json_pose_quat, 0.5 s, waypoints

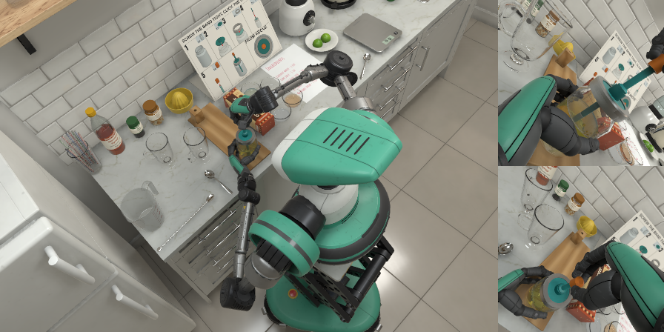R 427 -85 1128, 6 -3 -100, 100 5 5, 9, tips 15 34 124, 24 59 125, 6 58 125, -10 43 56, -22 41 51. L 429 -86 989, 22 -97 -8, -97 -22 0, 72, tips 15 -4 124, 21 -91 126, 4 -92 125, -13 -93 122, -27 -90 109. Base. Camera -221 459 2229, 40 -33 -85, -77 -63 -12
{"right": {"position": [0.427, -0.085, 1.128], "rotation": [0.030, 0.690, 0.723, 0.009], "gripper": 0.009, "thumb": [0.015, 0.034, 0.124], "index": [0.024, 0.059, 0.125], "middle": [0.006, 0.058, 0.125], "ring": [-0.010, 0.043, 0.056], "little": [-0.022, 0.041, 0.051]}, "left": {"position": [0.429, -0.086, 0.989], "rotation": [0.423, 0.576, -0.458, 0.529], "gripper": 0.072, "thumb": [0.015, -0.004, 0.124], "index": [0.021, -0.091, 0.126], "middle": [0.004, -0.092, 0.125], "ring": [-0.013, -0.093, 0.122], "little": [-0.027, -0.090, 0.109]}, "base": [0.000, 0.000, 0.000]}

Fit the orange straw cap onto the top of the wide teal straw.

{"right": {"position": [0.431, -0.087, 1.127], "rotation": [0.002, 0.690, 0.723, 0.000], "gripper": 0.000, "thumb": [0.016, 0.050, 0.119], "index": [0.022, 0.050, 0.122], "middle": [0.006, 0.052, 0.123], "ring": [-0.011, 0.043, 0.056], "little": [-0.021, 0.041, 0.051]}, "left": {"position": [0.429, -0.085, 0.989], "rotation": [0.428, 0.577, -0.453, 0.527], "gripper": 0.057, "thumb": [0.013, -0.044, 0.117], "index": [0.020, -0.073, 0.126], "middle": [0.004, -0.082, 0.125], "ring": [-0.012, -0.087, 0.122], "little": [-0.026, -0.086, 0.110]}}
